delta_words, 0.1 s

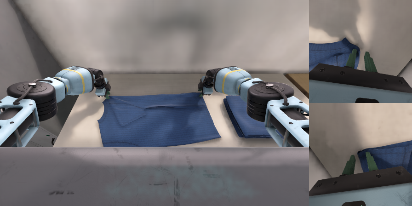R 318 606 565, 0 95 30, -1 30 -95, 33. L -316 607 540, 0 98 20, -2 -20 98, 25. Base. Head 0 52. Camera 1432, 0 79 62, 100 0 0

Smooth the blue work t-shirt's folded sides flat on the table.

R up 23 away 5 tipaway 2 open 4 L up 23 away 5 tipaway 3 open 6 B500500500
